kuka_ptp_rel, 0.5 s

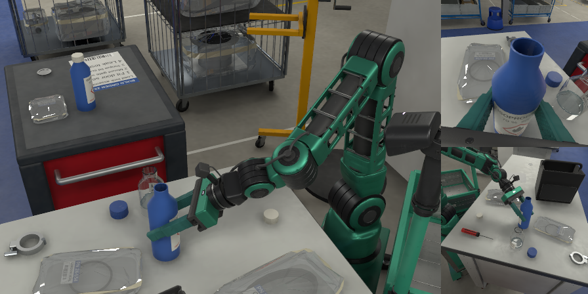R joints -45 0 26 123 43 12 26, 657 347 1093, 78 24 -57, 29 -96 0, 63. Camera 170 1099 1951, 32 -74 -59, -92 -39 0

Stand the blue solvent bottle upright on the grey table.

PTP_REL {A1 -0.06, A2 0.39, A3 0.06, A4 0.45, A5 0.10, A6 -0.63, A7 0.50}
GRIP(53.7)
